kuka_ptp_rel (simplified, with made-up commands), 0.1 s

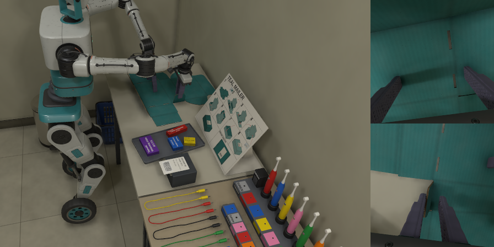R joints 91 12 -108 54 109 -73 30, 579 -76 865, -4 14 -99, -16 98 14, 25. L joints 100 23 -124 101 85 -58 86, 462 107 816, 14 2 -99, -12 99 0, 119. Torso joints 360. Base. Camera 138 -1569 1997, 24 72 -65, 97 -24 9

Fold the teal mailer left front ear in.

R: PTP_REL {A1 -0.46, A2 -3.31, A3 -1.43, A4 -4.18, A5 0.05, A6 -2.10, A7 -0.39}
R: GRIP(0.0)
L: PTP_REL {A1 -0.19, A2 -0.08, A3 -0.06, A4 -0.20, A5 -0.08, A6 0.12, A7 -0.04}
L: GRIP(120.0)
SET_torso({t1 1.3})
